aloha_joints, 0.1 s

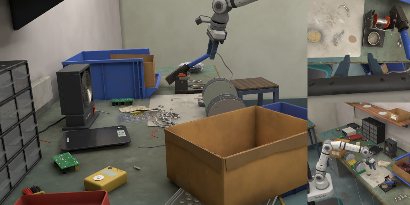R joints 18 17 90 -7 55 -44, 613 -202 959, 28 -19 -94, 44 -84 30, 42. Torso joints 296. Camera 250 1390 1201, 36 -89 -27, -93 -36 -5
[0.315, 0.290, 1.570, -0.117, 0.951, -0.773, 0.38, 0.296]

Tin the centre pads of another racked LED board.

[0.390, 0.340, 1.511, -0.099, 0.880, -0.894, 0.38, 0.296]
